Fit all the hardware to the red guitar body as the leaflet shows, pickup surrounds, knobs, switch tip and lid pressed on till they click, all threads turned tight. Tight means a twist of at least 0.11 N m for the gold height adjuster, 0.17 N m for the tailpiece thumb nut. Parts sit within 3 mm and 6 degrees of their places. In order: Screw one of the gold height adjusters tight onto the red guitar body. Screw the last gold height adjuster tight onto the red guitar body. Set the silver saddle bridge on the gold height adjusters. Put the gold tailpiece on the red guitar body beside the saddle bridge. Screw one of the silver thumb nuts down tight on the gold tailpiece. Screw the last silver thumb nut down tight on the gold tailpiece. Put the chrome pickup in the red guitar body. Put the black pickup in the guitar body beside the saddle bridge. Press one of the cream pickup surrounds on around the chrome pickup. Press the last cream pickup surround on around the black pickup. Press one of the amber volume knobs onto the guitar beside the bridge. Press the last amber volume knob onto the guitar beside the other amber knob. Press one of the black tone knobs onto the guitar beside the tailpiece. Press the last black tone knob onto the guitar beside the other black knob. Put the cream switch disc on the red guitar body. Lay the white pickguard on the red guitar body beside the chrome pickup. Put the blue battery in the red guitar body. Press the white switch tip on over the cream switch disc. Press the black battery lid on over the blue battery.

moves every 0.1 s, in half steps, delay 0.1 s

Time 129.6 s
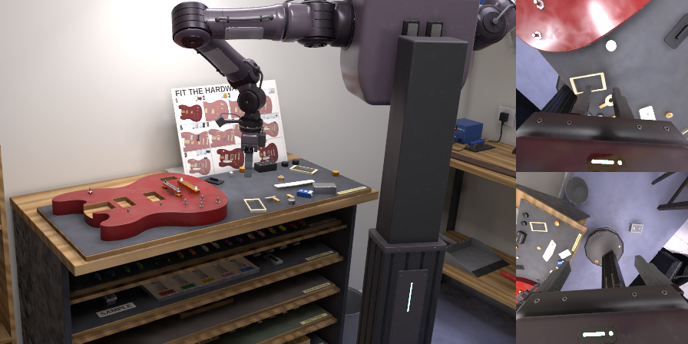C519 R629570727500600500594500467110e701494703 L507651688500600499492501600035e464543644

L585506500500448500500e504524587
L584512501500446500500e511530594
L583522498500448500500e519538597
L572540501500462500500e526544590
L557554498500478500500
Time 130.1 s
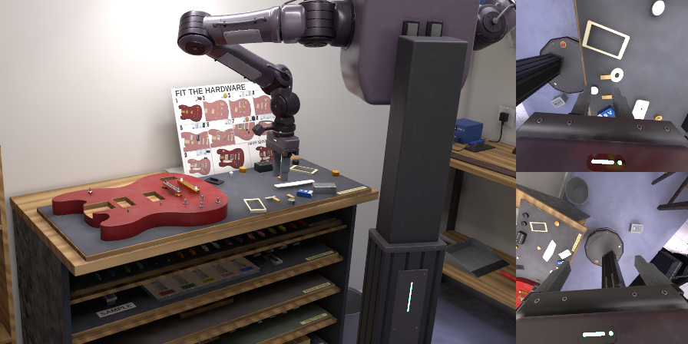C519 R629570727500600500594500467110e701494703 L531657689500600499444500583035e468552669

L531550497500490500500
L510538500
L499520497501500498500
hold
hold
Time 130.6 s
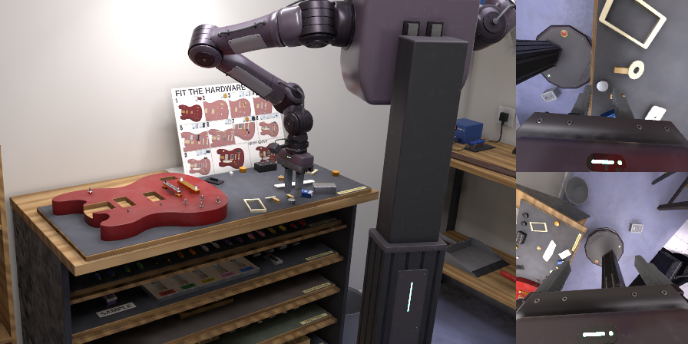C519 R629570727500600500594500467110e701494703 L535666689500600499440501580035e471558674

hold
L501514503
L501528503502498501500
L500528500
L499522497
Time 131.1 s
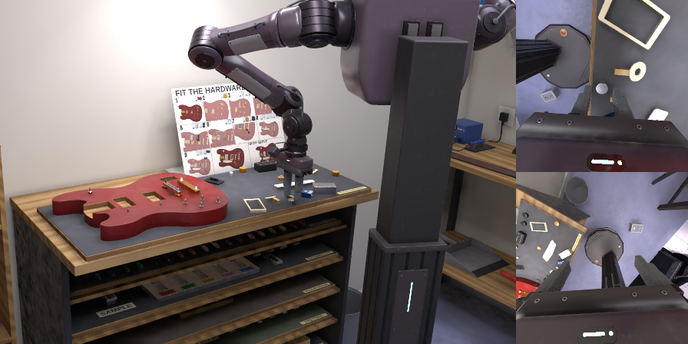C519 R629570727500600500594500467110e701494703 L535670690500600500440500580035e472560675

L499512497
hold
hold
L501500498500500500465
hold
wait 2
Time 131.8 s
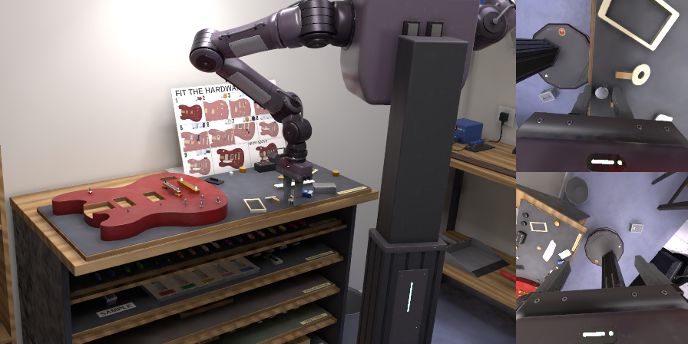C519 R629570727500600500594500467110e701494703 L535672690500600500440500580035e473561675

L499498497
hold
hold
hold
L501484498
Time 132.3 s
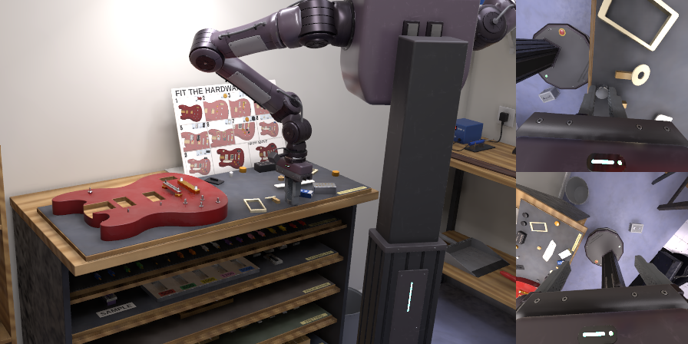C519 R629570727500600500594500467110e701494703 L535672689500600500440500580020e472561675

L500464500
L497440501501498498500e485466490
L491422499501492498500
L472424498500476500500
L451436498499460502500
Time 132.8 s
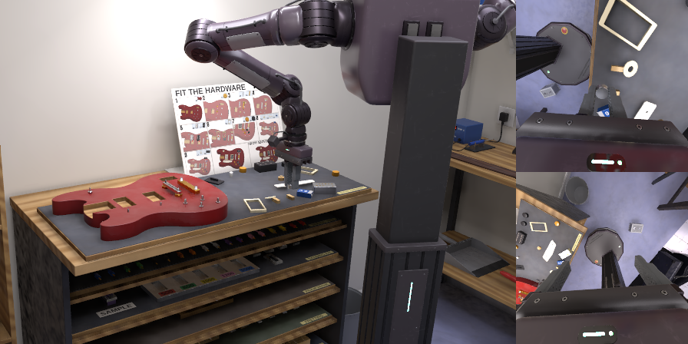C519 R629570727500600500594500467110e701494703 L531654690500600500430500571020e468552668

L433456498499452502500
L423474499500450500500
L419486498500448500500
L419494498500448500500
L420498501500450500500
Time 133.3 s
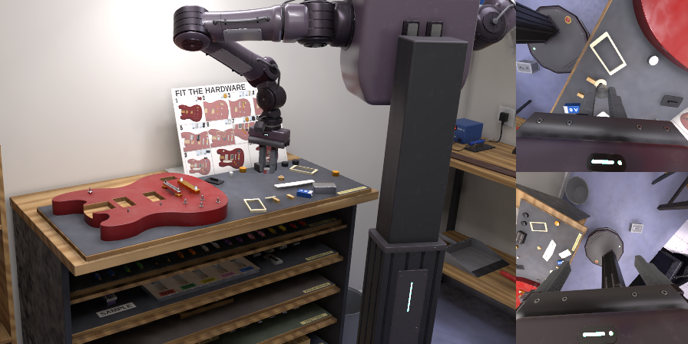C519 R629570727500600500594500467110e701494703 L511649690500600500406500535020e464543645

L418500500500450500500
L418500500501450503500
L419498498501450503500
L419498498500448500500
L419498498500448500500
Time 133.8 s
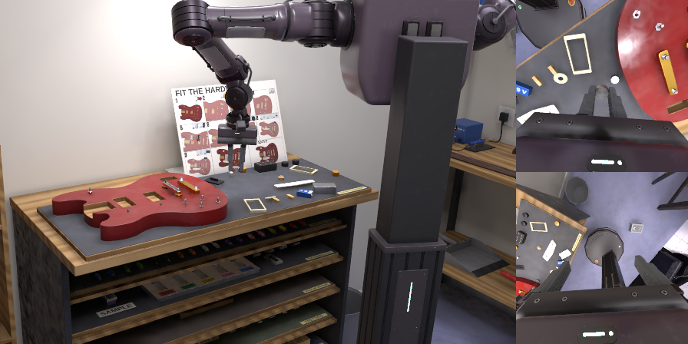C519 R629570727500600500594500467110e701494703 L488649690500600500401500486020e466539632

L421500499500450500500
L420500501500450500500
L418498500499450502500
L419498498501450503500
L423504499502456501500
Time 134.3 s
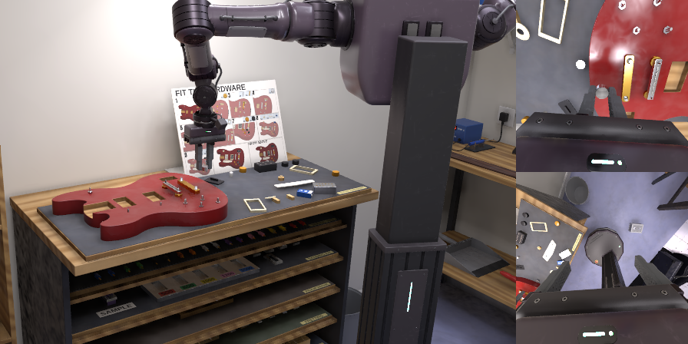C519 R629570727500600500594500467110e701494703 L465649690500600500419500441020e466537629

L429512498500466500500
L450518500500482500500
L474520499501494503500
L493512500
hold
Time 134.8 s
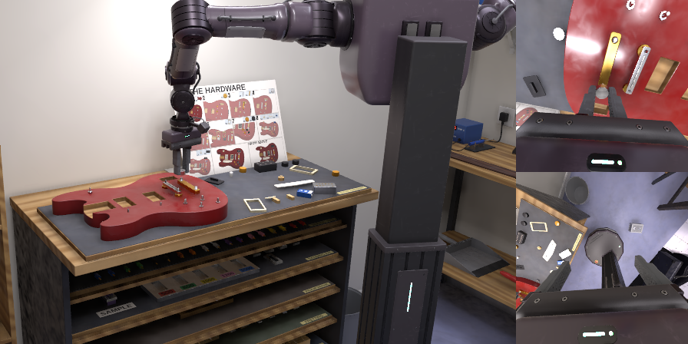C519 R629570727500600500594500467110e701494703 L453654690499600500430500429020e465539632

hold
hold
hold
hold
L501500498499500497500
L501502498
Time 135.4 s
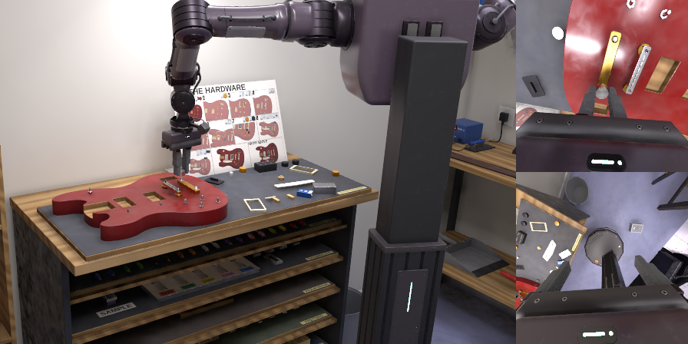C519 R629570727500600500594500467110e701494703 L453654690500600500430500429020e465539632

L503504499
L504506498
L502508497
L501508498
L503508499500500500500
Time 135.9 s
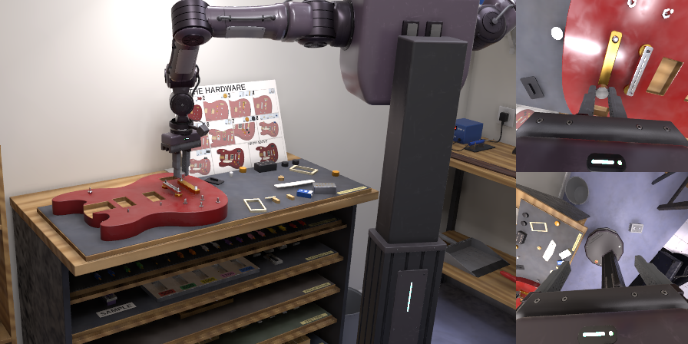C519 R629570727500600500594500467110e701494703 L453656690501600500430500429020e465539634

L503506499
L501502498
hold
hold
L501504498500544500500
